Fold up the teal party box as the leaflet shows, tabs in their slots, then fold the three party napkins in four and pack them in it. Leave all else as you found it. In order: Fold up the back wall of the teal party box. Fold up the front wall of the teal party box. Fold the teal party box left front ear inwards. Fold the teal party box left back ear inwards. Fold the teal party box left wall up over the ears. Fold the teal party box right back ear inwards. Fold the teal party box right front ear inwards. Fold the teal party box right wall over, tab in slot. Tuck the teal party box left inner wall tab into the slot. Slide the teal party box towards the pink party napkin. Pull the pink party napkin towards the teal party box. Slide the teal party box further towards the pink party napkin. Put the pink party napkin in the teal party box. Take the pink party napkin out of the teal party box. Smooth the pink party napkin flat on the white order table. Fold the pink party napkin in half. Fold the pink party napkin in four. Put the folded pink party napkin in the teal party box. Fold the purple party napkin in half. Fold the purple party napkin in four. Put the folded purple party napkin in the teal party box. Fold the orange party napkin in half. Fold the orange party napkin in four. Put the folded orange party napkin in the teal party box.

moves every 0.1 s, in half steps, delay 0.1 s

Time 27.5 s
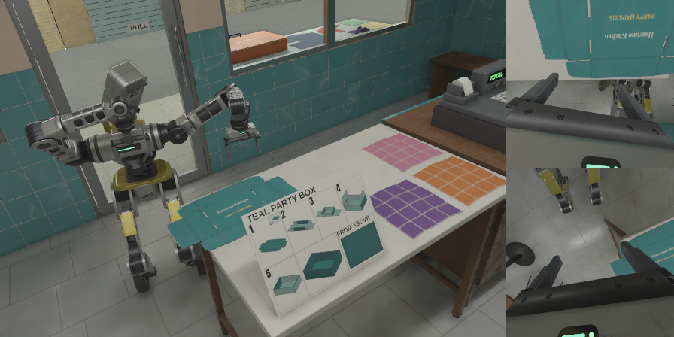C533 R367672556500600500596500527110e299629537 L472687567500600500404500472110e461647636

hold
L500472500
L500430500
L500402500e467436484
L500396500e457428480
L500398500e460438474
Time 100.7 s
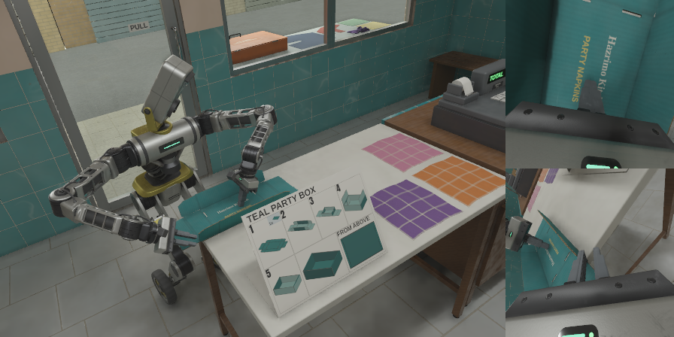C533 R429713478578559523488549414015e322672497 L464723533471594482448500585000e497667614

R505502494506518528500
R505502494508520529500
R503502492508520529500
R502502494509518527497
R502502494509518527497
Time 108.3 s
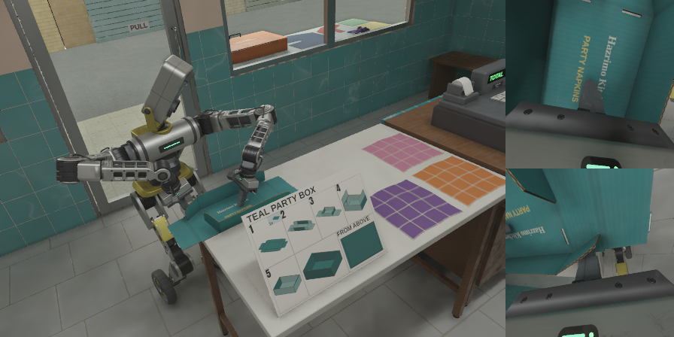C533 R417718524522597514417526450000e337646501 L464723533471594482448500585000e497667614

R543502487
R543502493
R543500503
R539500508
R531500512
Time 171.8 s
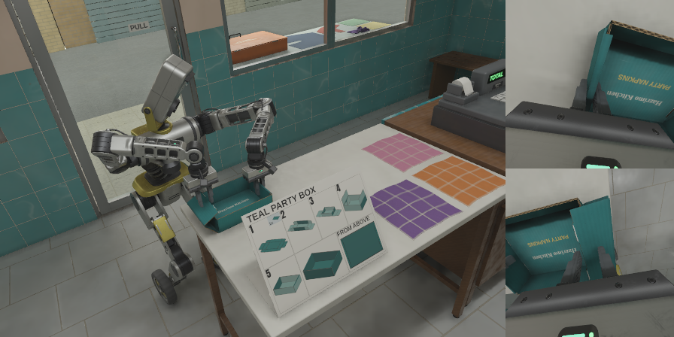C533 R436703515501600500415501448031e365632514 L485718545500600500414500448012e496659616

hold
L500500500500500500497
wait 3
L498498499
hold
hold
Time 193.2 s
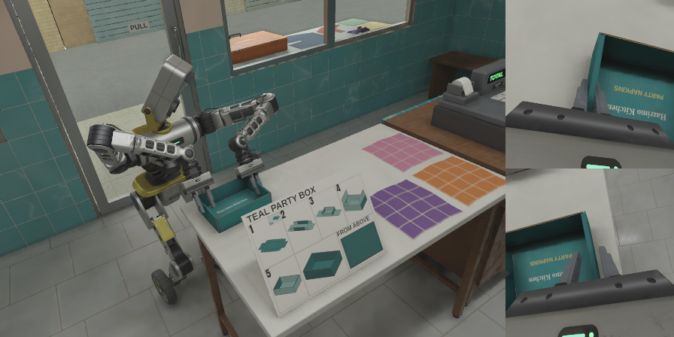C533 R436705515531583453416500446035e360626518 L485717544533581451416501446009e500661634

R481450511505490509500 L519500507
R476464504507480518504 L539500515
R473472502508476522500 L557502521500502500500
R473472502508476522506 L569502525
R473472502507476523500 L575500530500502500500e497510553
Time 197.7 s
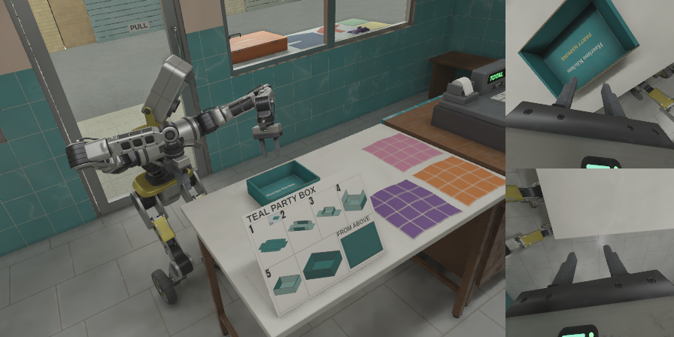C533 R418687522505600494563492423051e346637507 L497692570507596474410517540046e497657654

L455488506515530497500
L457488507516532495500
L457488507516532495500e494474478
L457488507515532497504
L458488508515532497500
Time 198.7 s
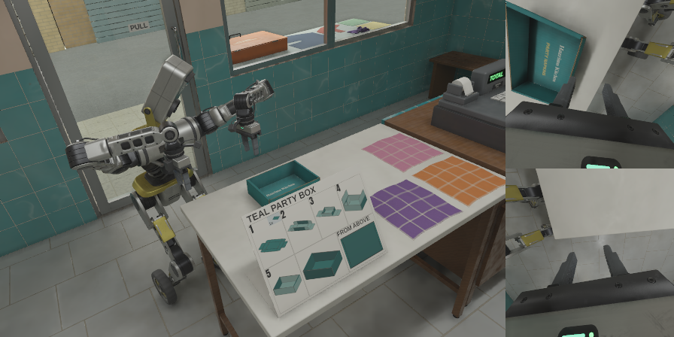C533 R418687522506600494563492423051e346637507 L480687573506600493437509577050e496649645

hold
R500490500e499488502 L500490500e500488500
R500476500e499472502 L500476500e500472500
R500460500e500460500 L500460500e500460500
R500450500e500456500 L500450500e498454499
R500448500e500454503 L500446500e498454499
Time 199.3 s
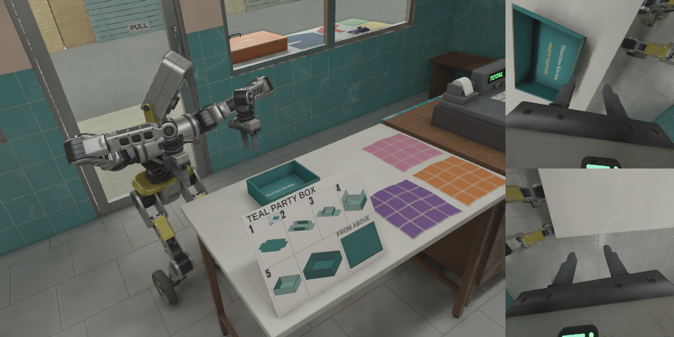C533 R418680522506600494563491423051e345629507 L480680573506600493437509577050e496641645

R500454500e499456502 L500454500e498458499
R500460500e500460500 L500460500e500460500
R500462500e500460500 L500464500e500460500
R500468500e500462497 L500468500e502462501
R500482500e500472497 L500482500e502472501
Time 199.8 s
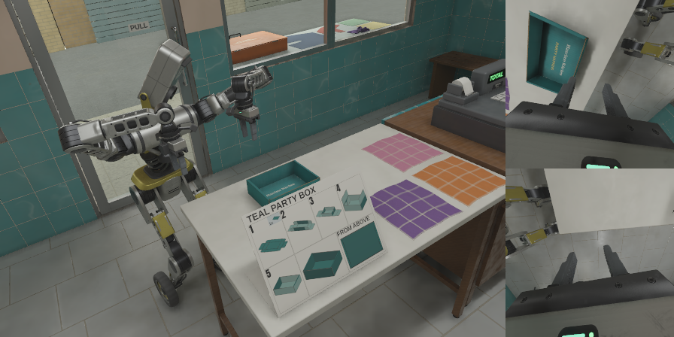C533 R418668522506600494563492423051e345618507 L480668573506600493437509577050e496630644

hold
hold
hold
hold
hold
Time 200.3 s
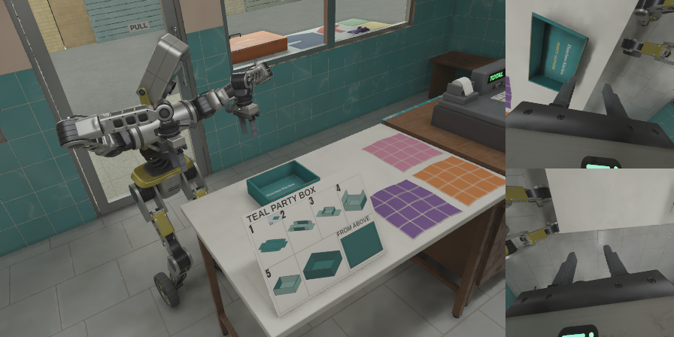C533 R418667522505600494563492423051e345616507 L480667573506600493437509577050e496628645

B500500502
B500500507
B499500515
B498500522
B498500530
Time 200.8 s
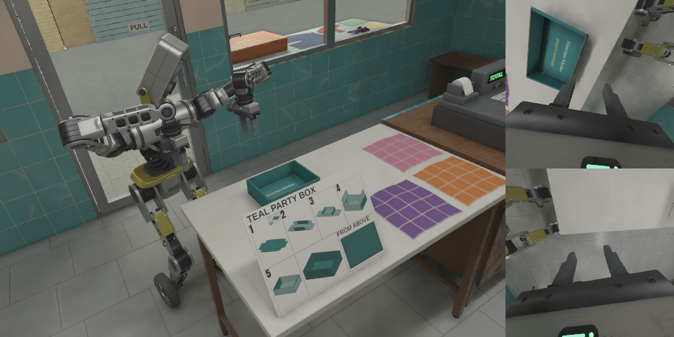C533 R421667524506600494566492426051e349616506 L481667578506600493434509574050e494628650

R502500501 B498500537
R502500501 L502500501 B497500543
B497500549
B497500555
B496500561
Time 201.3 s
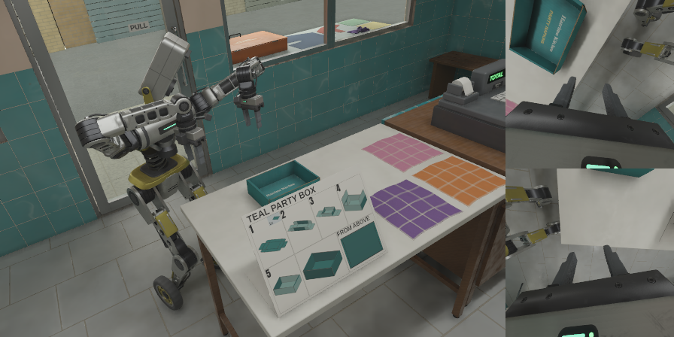C533 R435667534507600495578492438051e367616504 L485667597507600494422509562050e485628670

R502500501 B496499566
B496499570
B495500574
B495500577
B495500580
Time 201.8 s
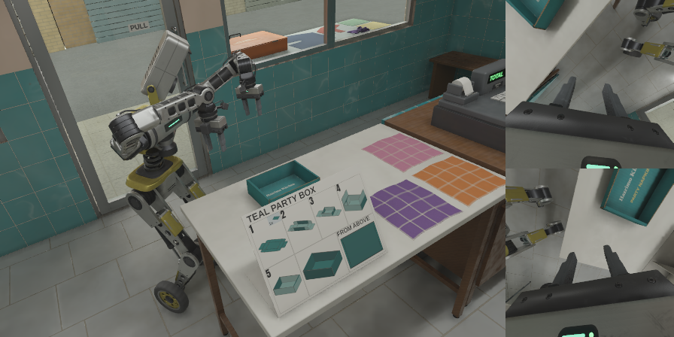C533 R452667554508600497592492461051e395616507 L483667628508600496408509539050e464628699

L499500502 B495499582
B495499583
B495500584
B495500584
B495500583
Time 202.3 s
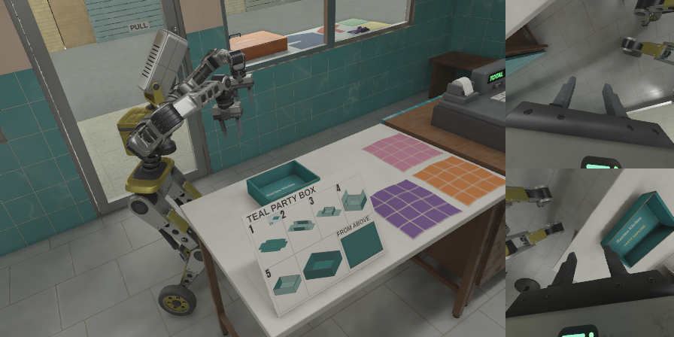C533 R465667583508600499599492491051e425616520 L471667663509600499401509509050e431629724

B495499581
B495500579
B495500577
B495500574
B496499570
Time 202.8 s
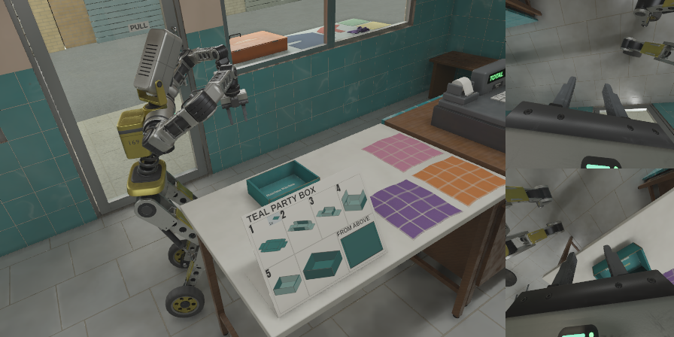C533 R468667612508600502597492521051e448616540 L450667690509600502403509479050e394629737

L501498498 B496499565
B496500560
B497500555
B497500549
R501500498 B497500542
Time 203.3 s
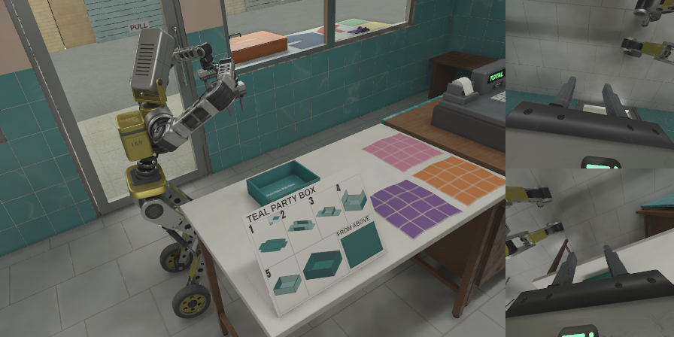C533 R465667633508600504590492542051e461616559 L430666705508600504410509458050e365628738

B498500536
L501500498 B498500529
B499500522
R501500498 B499500514
R501500498 B500500507
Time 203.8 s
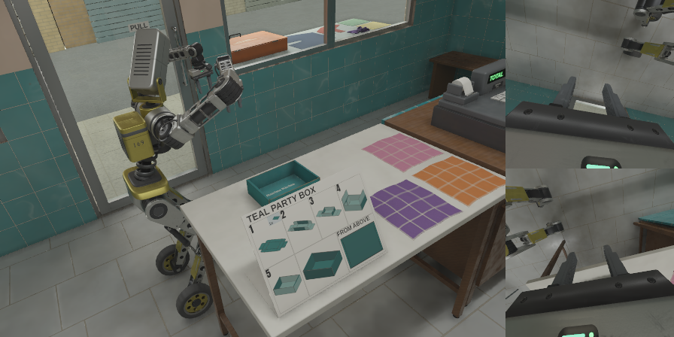C533 R462666642507600504586492551051e466616568 L420666711508600504414509449050e352628737

B502500501
B507500499
B514500500
B521500501
B528500500
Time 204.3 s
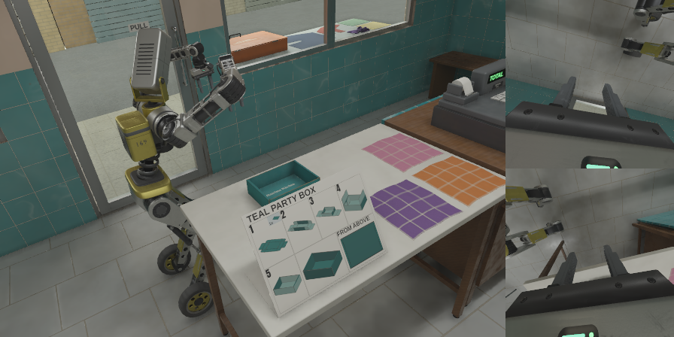C533 R466666645507600505586491551051e470616571 L425666714508600505414509449050e357628740

B535500500
B540500500
B545500500
B551500500
B556500501
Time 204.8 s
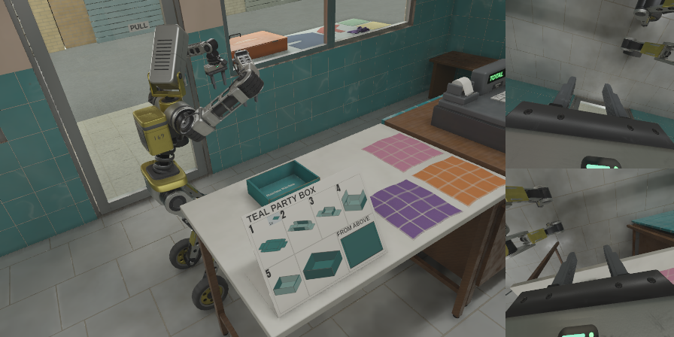C533 R485666656507600505586491551051e490616582 L444666725508600505414509449050e376628752

B560500501
B563500500
B566500500
B569500500
B571500500
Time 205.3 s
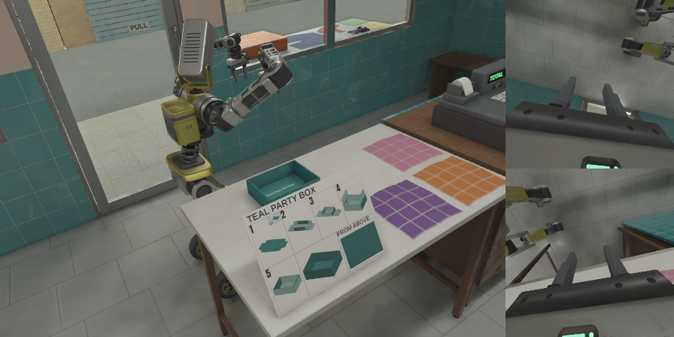C533 R516666674507600505586491551051e520616600 L474666743508600505415509449050e406628769

B572500500
B572500501
B572500501
B572500500
B571500500
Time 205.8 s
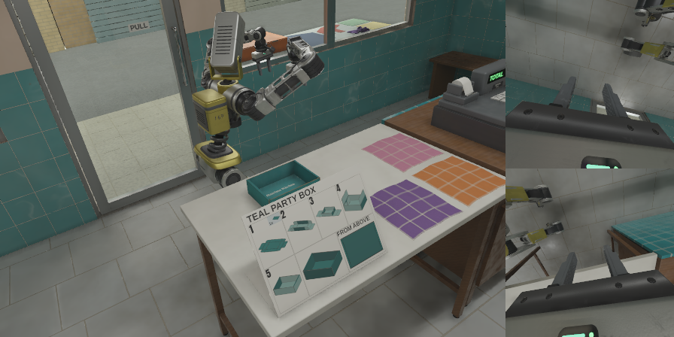C533 R549667695507600505586492551051e554616621 L508666763508600505415509449050e440628790

B569500500
B566500501
B563500501
B560500500
B555500500
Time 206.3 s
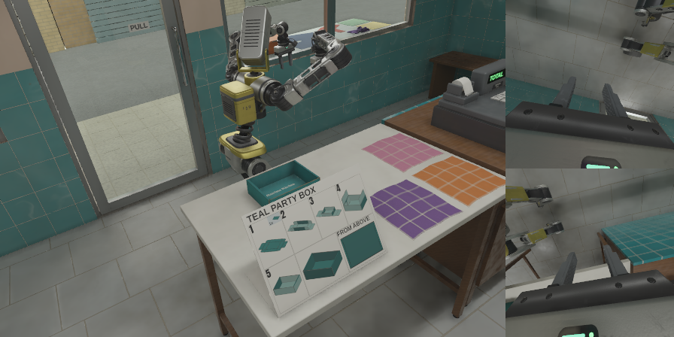C533 R580667713507600504585492551051e584616639 L538667782508600505415509449050e470628808

B550500500
B545500500
B540500500
B534500500
B528500500
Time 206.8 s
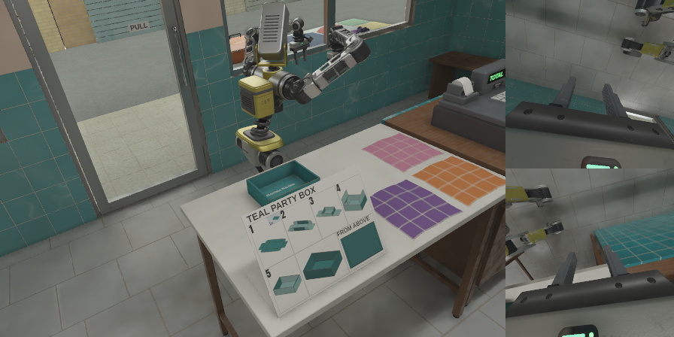C533 R600667725507600504585492551051e605616651 L559667794507600504415509449050e490628820

B521500500
B514500500
B507500500
hold
hold
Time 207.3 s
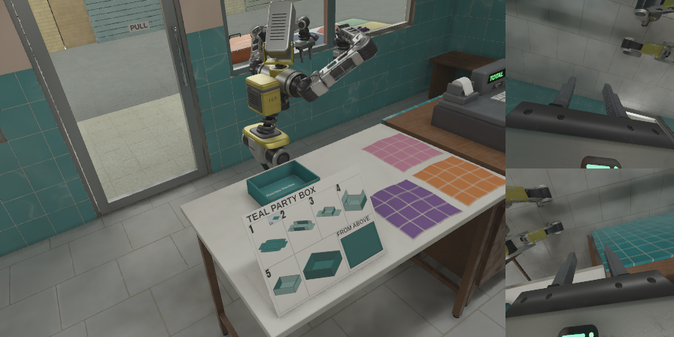C533 R606667729507600504585492551051e611616655 L564667797508600505415509449050e496628823

hold
B501500497
B503500491
B504500483
B505500476
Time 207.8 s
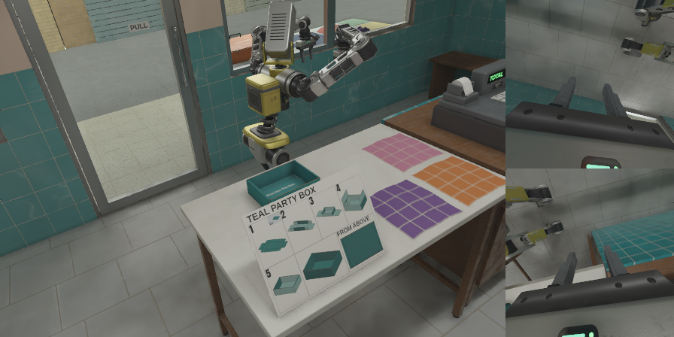C533 R607667727507600504587492549051e610616653 L567666796508600504413509451050e500628824

L501500498 B506500470
R501500498 B508500464
B509500458
B510499452
B511499447
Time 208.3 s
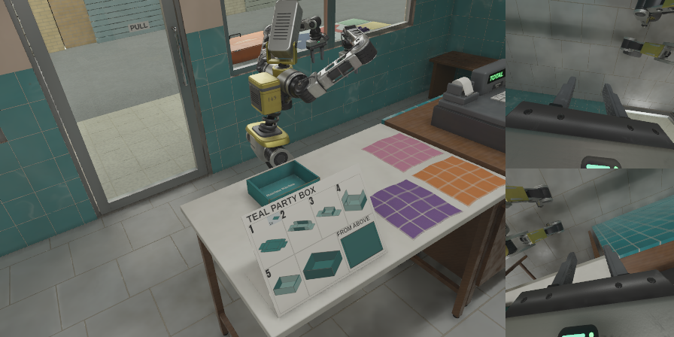C533 R614667714508600503593492536051e606616641 L584667789508600503407509464050e522628826

L501500498 B512499442
B513499437
B514499432
B514499428
B515499425
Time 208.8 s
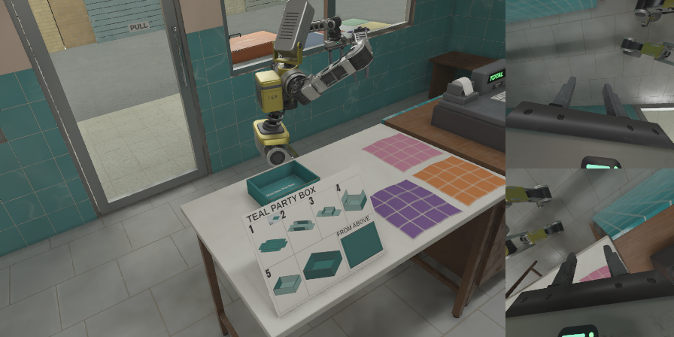C533 R621667692508600501599492512051e595616622 L610667771509600501401509487050e558628822

R498500499 B516499422
B517499420
B517499418
B517499416
B517499415
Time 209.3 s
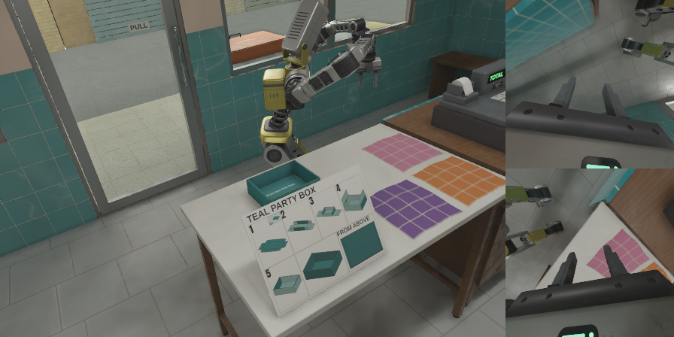C533 R621667662508600499598492482051e575616603 L635667741509600498402509518050e601628806

B517498415
B517498416
B517499417
B517499418
L500500500 B516499420
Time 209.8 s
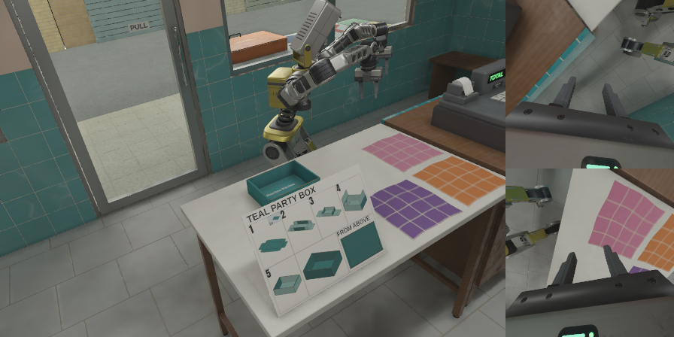C533 R611667633508600496587492452051e550616592 L650667703508600496413509548050e638628775

B516499422
B515499425
B515499429
B514499433
B513499437
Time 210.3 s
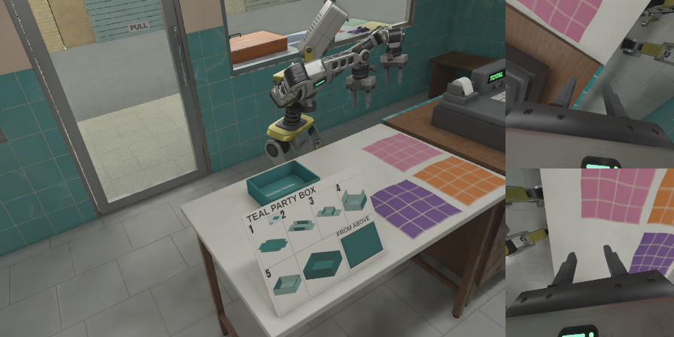C533 R596667611506600494571492430051e525616588 L652667668506600494429509570050e661628740

B512499442
B511500447
L502500501 B509500453
B508500459
B507499465
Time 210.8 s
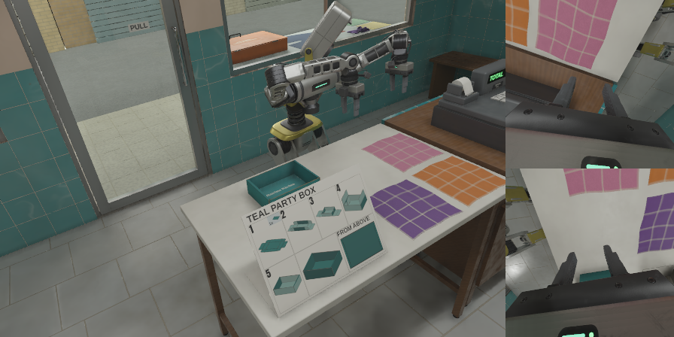C533 R582667599505600493556492418051e509616590 L648667644505600493444509582050e671628713

B506500471
R502500501 B505500477
L500500503 B503500484
R503500500 L500500503 B502500491
hold
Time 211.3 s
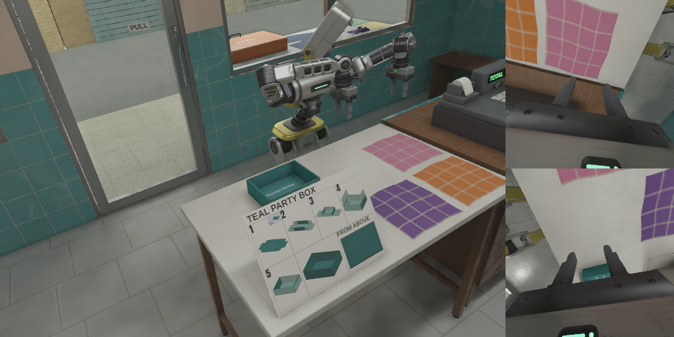C533 R576667594505600493549492414051e502616591 L645667634504600492450509586050e673628702

hold
hold
hold
hold
R530530503502500501500 L515532494502500501500
R561560506 L531562486
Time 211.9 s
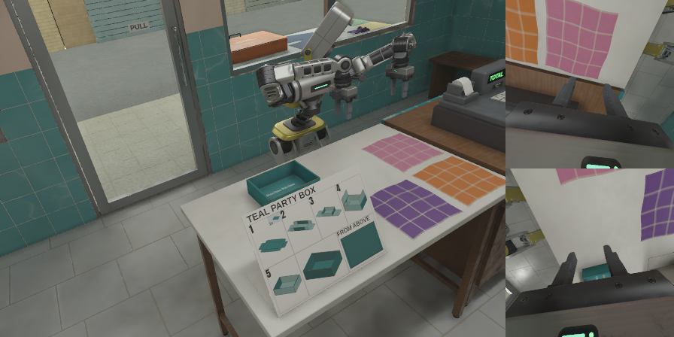C533 R577667594505600493549491414051e505617591 L646667634504600492450509586050e674630702

R578574507503500502500 L541578483503500502500
R575570507504500501500 L538576484503500502500
R571570507504500501500 L535574484503500502500e508526493
R574570506 L536574483503500502500e506522492
R575570507502500501500 L538574484
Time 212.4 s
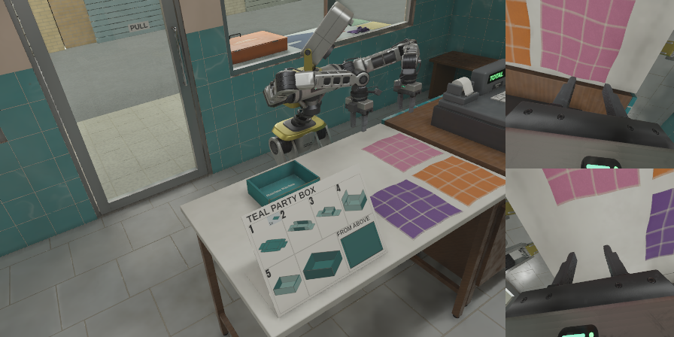C533 R597686596502600496550496413051e527624588 L656687630502600496450505587050e676638701

R572570508503500502500 L537574485503500500500
R572570508 L535574484504500501500
R572570505503502500500 L536574483503500502503
R574570506503502500500 L536574483503500502500
R569572508503500500500 L535572484e500520477
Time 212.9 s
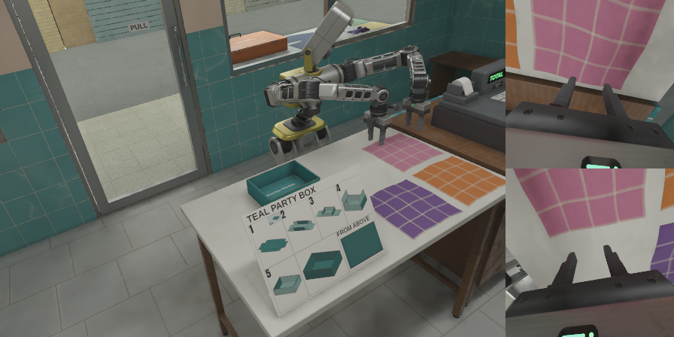C533 R617706598500600499549499413051e548638592 L666708626500600499450501587053e678646696

R554576512e559550528 L520566490
R535574514500500500500 L507558498
R517552511 L500542500
R505530504 L500524500
L498508499
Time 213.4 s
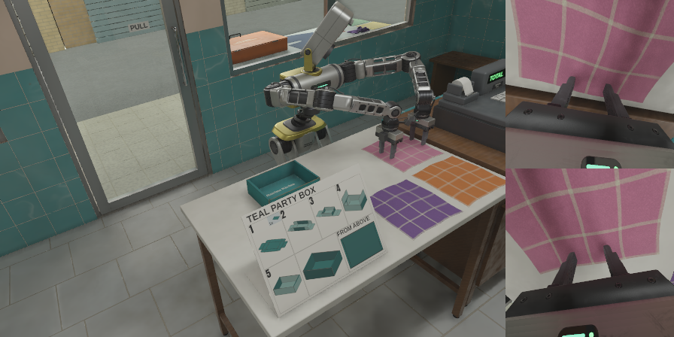C533 R627723601500600500549500413051e558648597 L669723624500600500450500587053e678650693

R500502500
L500500500
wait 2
R500502500 L500502500
R500504500
L500502500500500500497
L500504500500500500496
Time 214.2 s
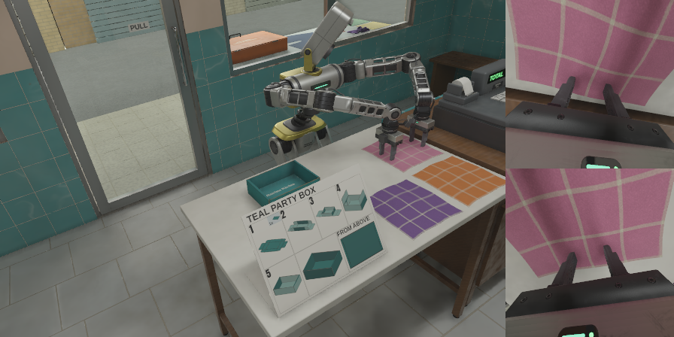C533 R627724601500600500549500413051e558648597 L669724624500600500450501587053e678650693

hold
L500502500500500500503
hold
hold
hold
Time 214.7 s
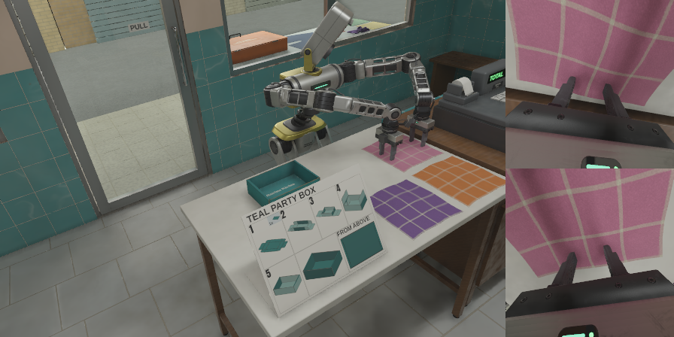C533 R627724601500600500549500413051e558649597 L669724624500600500450500587052e678650693

R500504500500500500494 L500502500500500500494
hold
L500502500500500500497
hold
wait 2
R498504499500500500494 L501502498500500500494
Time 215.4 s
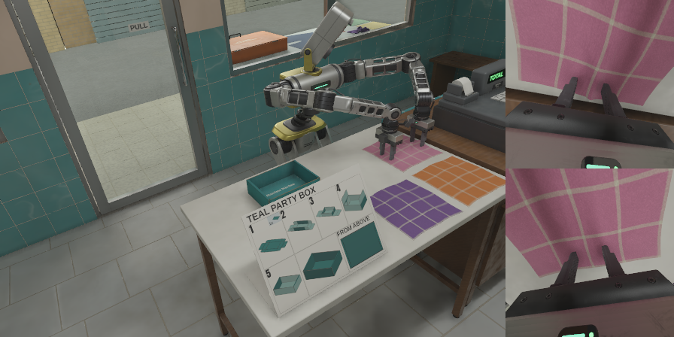C533 R627724601500600500549500413045e558649597 L669724624500600500450500587045e678650693

hold
hold
hold
hold
hold
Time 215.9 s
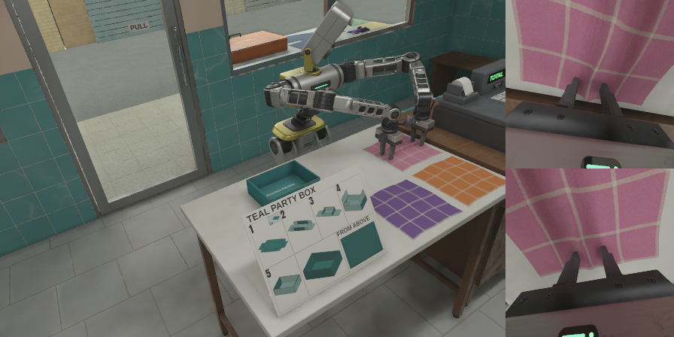C533 R627724601500600500549500413039e558648597 L669724624500600500450500587039e678650693

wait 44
R501504498500500500494 L500502500500500500494
hold
R500504500500500500497 L500502500500500500497
R500504500500500500490
hold
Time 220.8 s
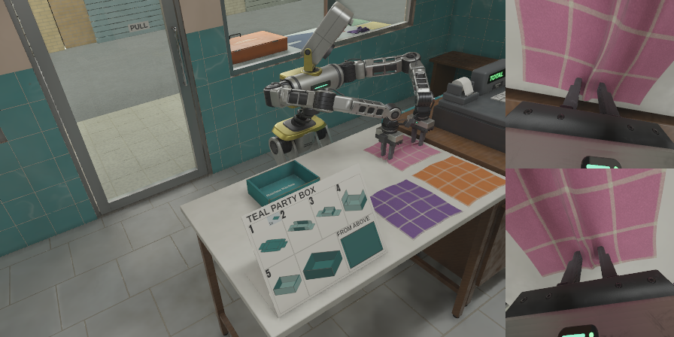C533 R627724601500600500549500413023e558649597 L669724624500600500450500587031e678650693

R498504499500500500509
hold
R500504500
R500504500500500500494 L500502500500500500494
hold
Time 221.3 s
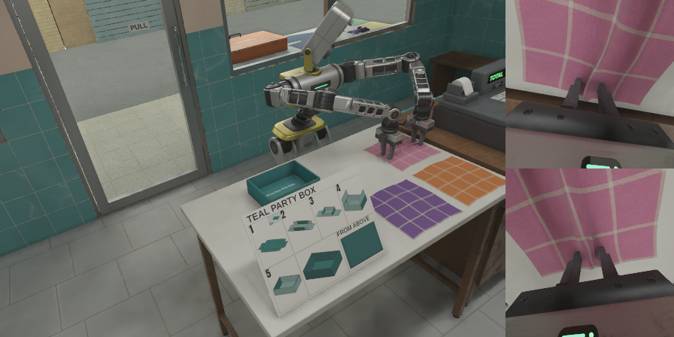C533 R627724601501600500549500413027e558648597 L669724624500600500450500587025e678650693

hold
hold
R500504500499500502494 L501502498499500502494
hold
R498504499500500500497 L500502500500500500500
hold
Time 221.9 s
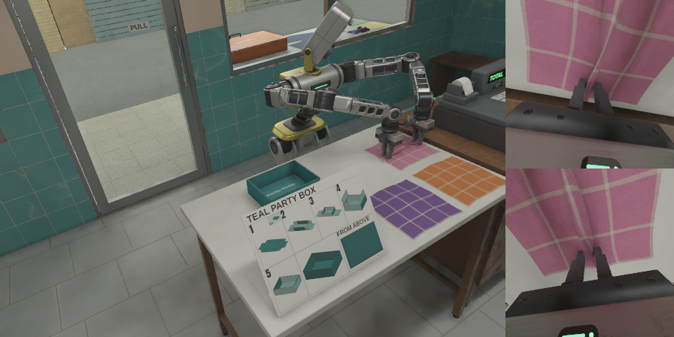C533 R627724601500600500549500413017e558648597 L669724624500600500450500587019e678650693

hold
R501504498500500500494 L500502500500500500494
hold
hold
R500504500500500500496 L501502498500500500496
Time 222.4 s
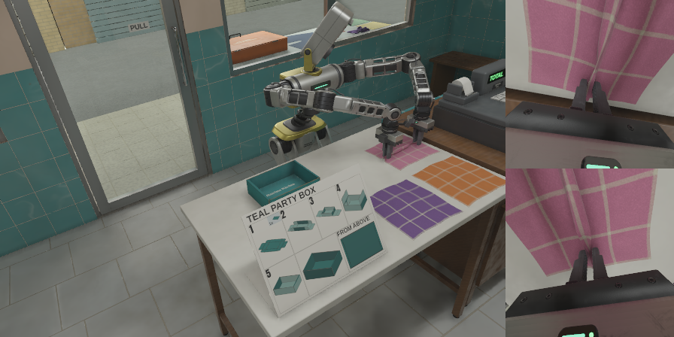C533 R627724600501600500549500413011e558649597 L669724624500600500450500587013e678650693

hold
R498504499500500500503 L500502500500500500497
hold
hold
R500504500500500503497 L502502501500500500497
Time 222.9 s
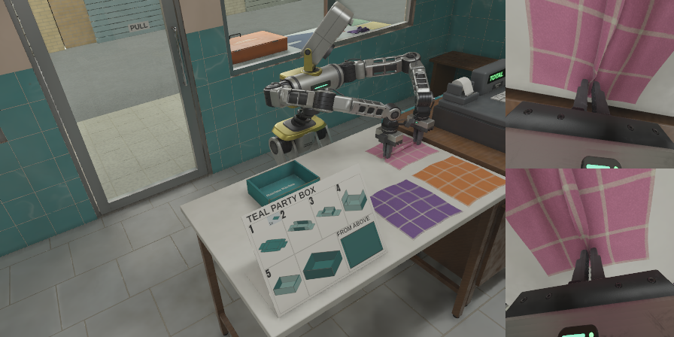C533 R627724600501600500549500413006e558648597 L669724624500600500450500587009e678650693

hold
R500504500500500500500
hold
hold
L501502498
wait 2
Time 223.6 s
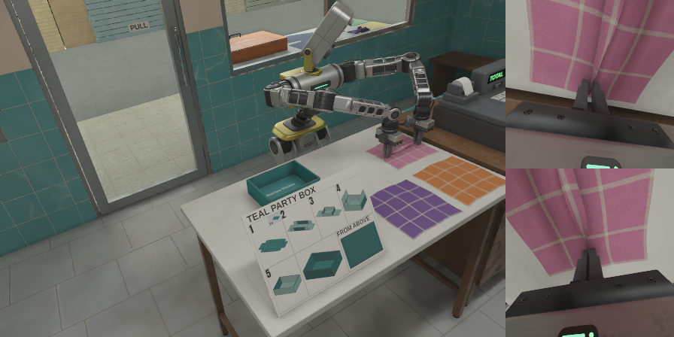C533 R627724600500600500549500413002e558649597 L669724624500600500450500587009e678650693

R500494500 L500492500
R500484500 L500482500
R500476500 L498476499
R500472500 L498472499
R498462499 L498462499
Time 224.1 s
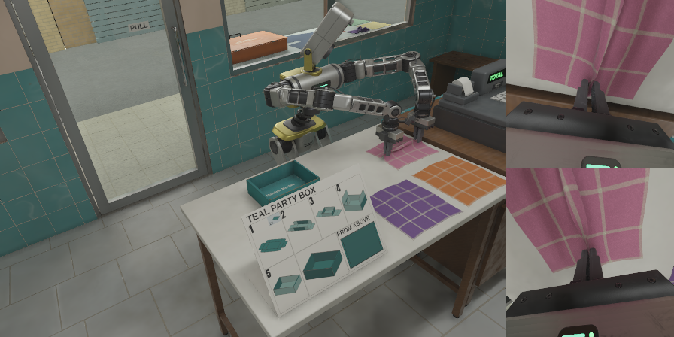C533 R627719600500600500549500413002e557646597 L669719624500600500450500587009e678649694

R497452500 L497452498
R496446499 L497446498
R497446498 L497448498
R497448498 L497448498
R495448496 L495448496e494474498
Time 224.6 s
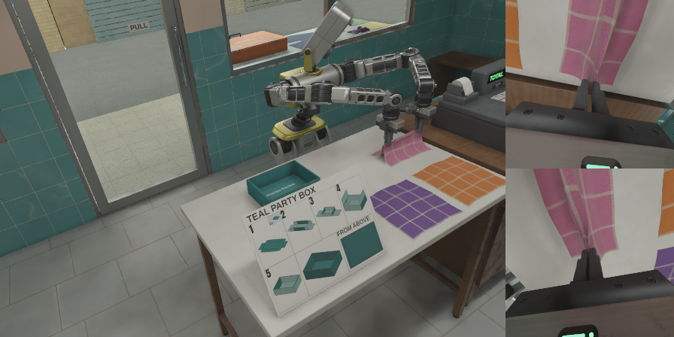C533 R627705600500600500549500413002e555639597 L668705623500600500450501587009e677645695

R489448489498500499500 L490446490
R486448479 L485448481498500499500
R483448477496500499500 L481450475497500498500
R481452473496500499500 L481452473495500496500
R471470462495500496500 L471468462494500498500
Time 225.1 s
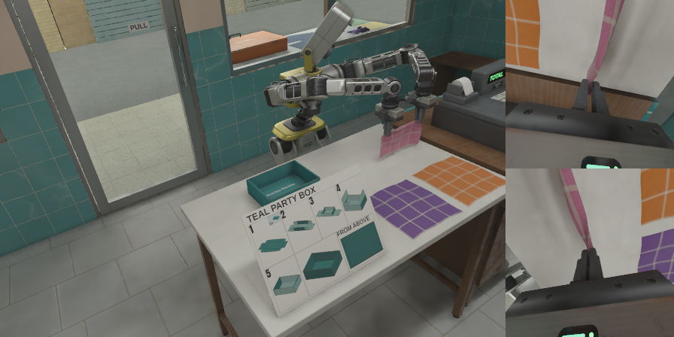C533 R623691595501600497549497413002e550632596 L664691618502600497450503587009e675638691

R464490449495500496500 L465488450494500498500
R460498444494500498500e457490480 L462500445495500496500e481486450
R462500445494500498500e459490481 L460500444495500496500
R462498445494500498500 L462498445494500498500
R463498443495500496500 L462500445494500498500
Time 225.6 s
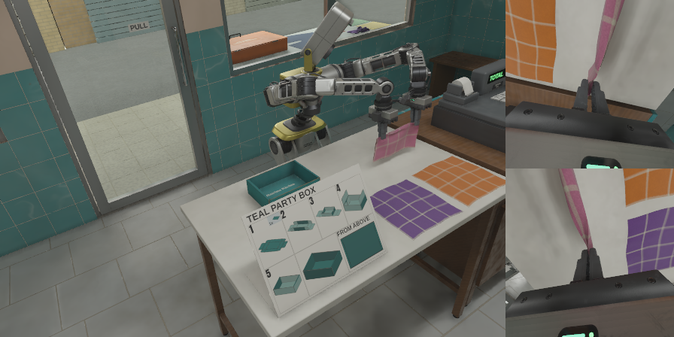C533 R612689581504600492549491413002e538630590 L654689604504600492451509586009e670635678

R462500445495500496500 L462500445495500496500
R460500444494500498500 L460496444494500495500
R462498445494500498500 L460496444492500497500
R462496445495500496500 L462498445494500498500
R462498445495500496500 L462500445495500496500e461494455
